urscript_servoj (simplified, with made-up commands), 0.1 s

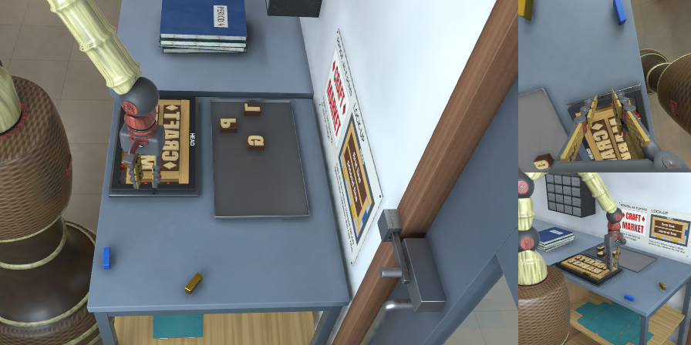R joints 23 2 35 109 1 34 -100, 439 -167 100, -1 1 -100, -97 22 1, 31. Torso joints 253. Base. Camera 572 -1047 1197, 10 63 -77, 99 -5 9
servoj([0.3948, 0.0368, 0.6097, 1.9103, 0.0138, 0.5891, -1.7509])
rq_move(194)
set_torso([0.253])
set_base([0.000, 0.000, 0.0000])

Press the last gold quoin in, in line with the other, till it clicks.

servoj([0.4743, 0.1424, 0.5795, 1.7809, 0.0016, 0.6356, -1.7070])
set_base([0.000, 0.000, -0.0002])
